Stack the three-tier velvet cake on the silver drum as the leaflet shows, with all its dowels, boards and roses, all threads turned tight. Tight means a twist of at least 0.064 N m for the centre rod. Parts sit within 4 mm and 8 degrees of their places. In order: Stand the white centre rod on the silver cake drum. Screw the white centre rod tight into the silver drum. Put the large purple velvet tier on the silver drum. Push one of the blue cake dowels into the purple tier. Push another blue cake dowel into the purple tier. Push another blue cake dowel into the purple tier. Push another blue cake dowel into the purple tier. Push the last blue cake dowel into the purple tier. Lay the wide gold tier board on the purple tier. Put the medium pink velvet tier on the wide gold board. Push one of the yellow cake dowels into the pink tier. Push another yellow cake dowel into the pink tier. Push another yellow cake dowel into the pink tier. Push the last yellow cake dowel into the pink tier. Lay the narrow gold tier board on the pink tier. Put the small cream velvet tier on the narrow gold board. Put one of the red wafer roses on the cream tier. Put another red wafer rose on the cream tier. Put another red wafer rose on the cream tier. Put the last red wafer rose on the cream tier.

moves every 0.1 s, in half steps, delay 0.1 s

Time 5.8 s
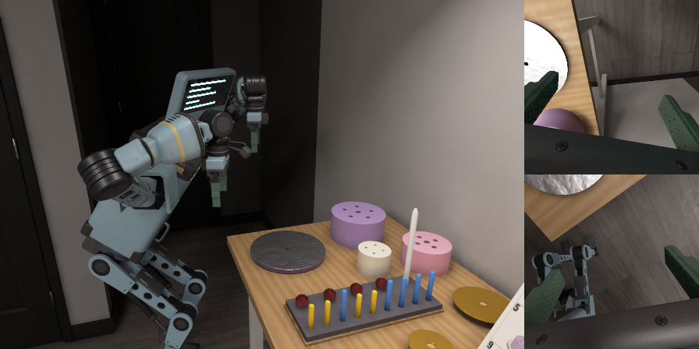C519 R466598495500600501494501400110e404565453 L491580565500600501506499600110e471553634

hold
R500496500 L500496500
R500486500e500490500 L498486500e507500496
R498474500e500478498 L498474500e511494496
R498464500e498466498 L500464500e507482494
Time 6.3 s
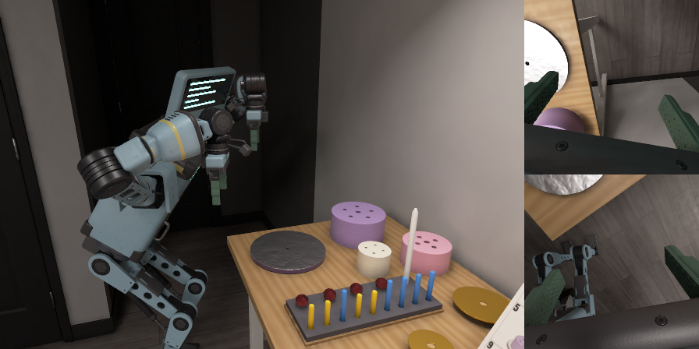C519 R466594495500600501494501400110e404562453 L490576565500600501506499600110e472552633

R500456500e497458503 L500454500e502474491
R500446500500500498500e495452505 L498446500500500498500e497470488
R498452500e495456505 L498452500e496468491
R498458500e497458503 L498458500e494468493
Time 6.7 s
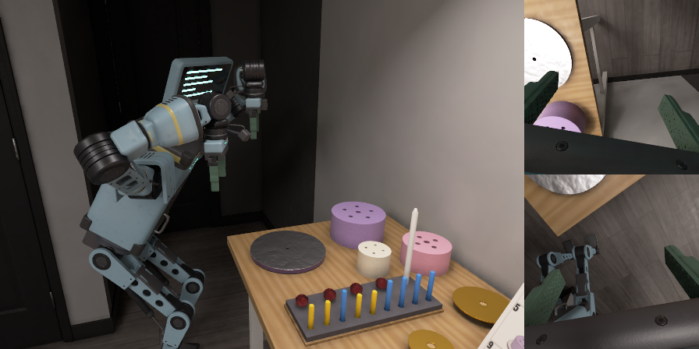C519 R465584495501600501494501400110e403552453 L490565565501600500506499600110e471546631

R500462500e498460502 L500464500e495466495
R500462500e497460503 L500462500e493464495
R500462500e497460503 L500462500e493462495
R500464500e496460501 L500464500e493462497
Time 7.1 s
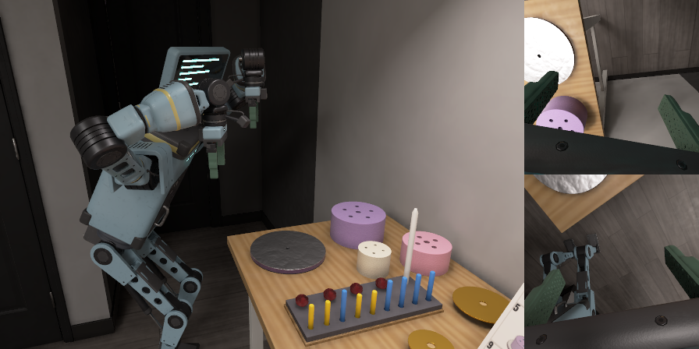C519 R465575495501600501494501400110e403543454 L490557565501600501505499600110e470538630

R500462500e494456501 L500462500e491460498
R500460500e493454504 L500460500e491460498
R500460500e493454504 L498460500e491460498
R500462500e492454502 L498462498e491460498
